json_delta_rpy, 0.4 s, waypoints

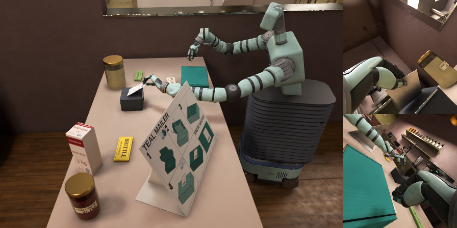R 651 5 150, 19 34 -92, 45 80 39, 0, tips 11 34 103, 19 40 105, 3 41 105. L 858 358 145, 83 -24 -50, -49 12 -86, 0, tips 12 -36 105, 18 -46 105, 3 -45 105. Base. Camera 456 1556 851, 17 -79 -59, -98 -20 -1

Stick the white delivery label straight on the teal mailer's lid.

{"right": {"position": {"x": 0.5, "y": -0.1, "z": -0.6}, "grip": 0.01, "thumb": {"thumb_x": 0.6, "thumb_y": 3.1, "thumb_z": -0.5}, "index": {"index_x": -0.3, "index_y": 1.0, "index_z": 0.0}, "middle": {"middle_x": 0.5, "middle_y": -1.1, "middle_z": -0.4}}, "left": {"position": {"x": -20.0, "y": -24.6, "z": 64.8}, "rotation": {"roll": -3.3, "pitch": 0.8, "yaw": 0.6}, "thumb": {"thumb_x": 0.3, "thumb_y": -3.7, "thumb_z": -1.1}, "index": {"index_x": -0.2, "index_y": 2.5, "index_z": -0.8}, "middle": {"middle_x": 0.3, "middle_y": 2.0, "middle_z": -1.0}}, "base": {"forward": 0.1, "left": 0.1, "turn_left": 0.0}}
